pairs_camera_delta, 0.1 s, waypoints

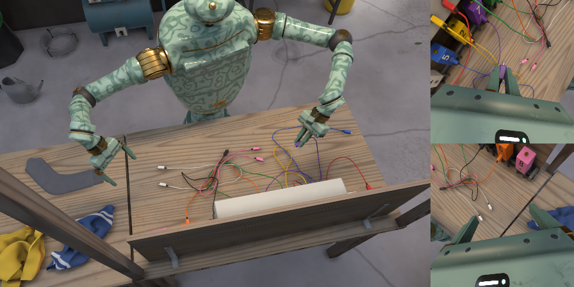R -337 96 1163, 46 63 62, -48 77 -43, 110. L 331 -4 1253, -40 73 55, -53 -68 51, 13. Base. Camera 1320, -1 -49 -87

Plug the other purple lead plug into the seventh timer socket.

R: position x=+0 y=+0 z=+0 | L: position x=-122 y=+64 z=-57 rotation rx=-0.2 ry=-17.6 rz=-26.6 grip=-13 | base forward=+0 left=+0 turn_left=+0.0
